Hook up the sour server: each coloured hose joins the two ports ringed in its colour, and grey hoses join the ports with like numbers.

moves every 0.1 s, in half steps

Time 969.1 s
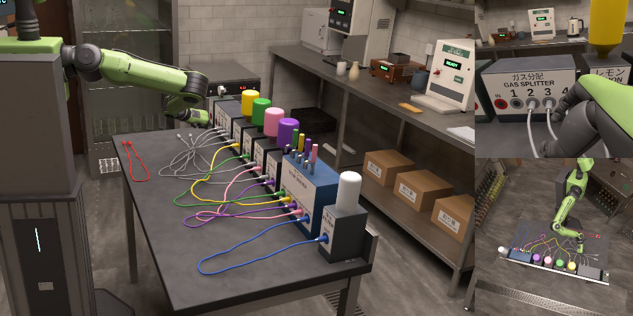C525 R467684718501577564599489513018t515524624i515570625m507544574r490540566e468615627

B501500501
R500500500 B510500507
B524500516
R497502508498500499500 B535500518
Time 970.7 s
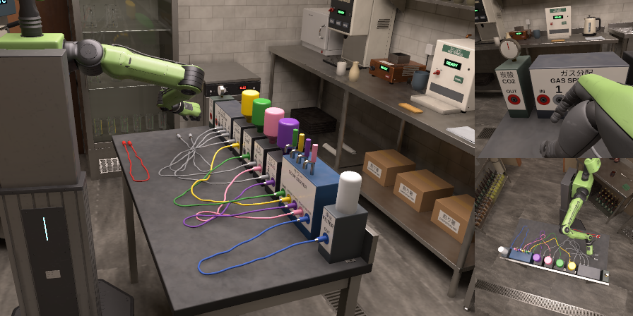C525 R456684741496577564597489519018t515524624i515570625m507544574r490540566e463615650

R503518499498498503500
R508536496496496507500
R508548496496494509500
R507550497496494509500
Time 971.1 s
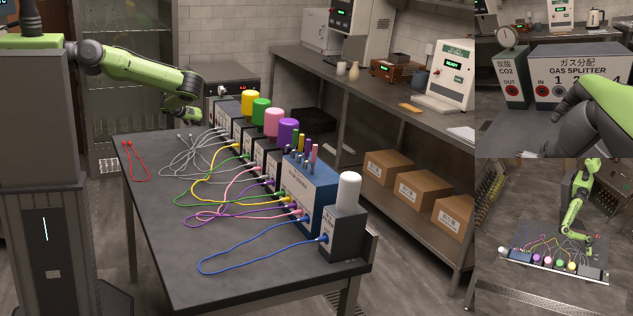C525 R456691741491578561597494522018t515524624i515570625m507544574r490540566e462622646

R503544499497496508500
R497534501497496505500
R498520499
hold
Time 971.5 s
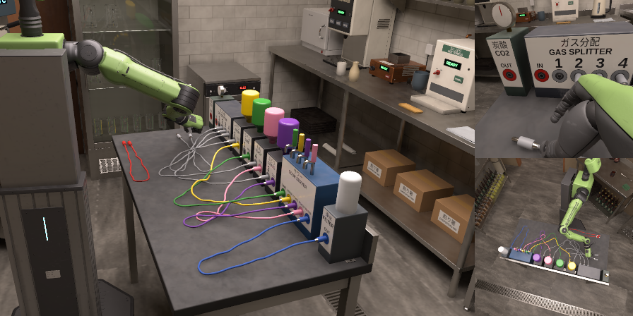C525 R457699741486579559597498525018t515524624i515570625m507544574r490540566e459631642

hold
hold
R501504513501504498500
R501510524501506498500
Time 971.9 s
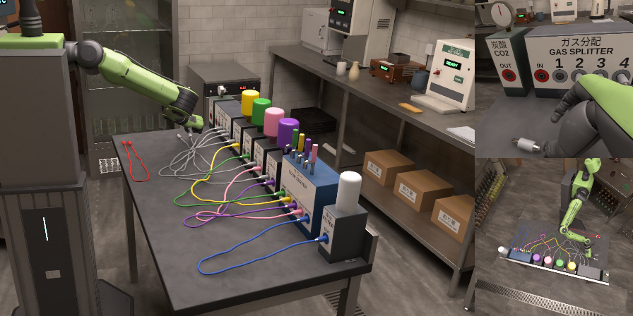C525 R457700742488579560597497523018t515524624i515570625m507544574r490540566e458633642

R495518533500506500500
R491522535499504502500
R486526532
R486524524496500502500
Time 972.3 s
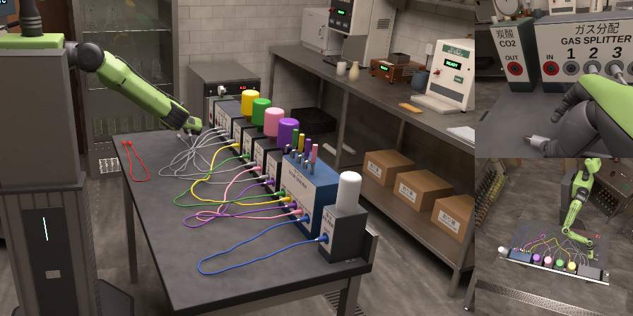C525 R455705749488580559598499521018t515524624i515570625m507544574r490540566e449648644

R489524517
R491522513498500503500
R494520508
R497516505499500502500
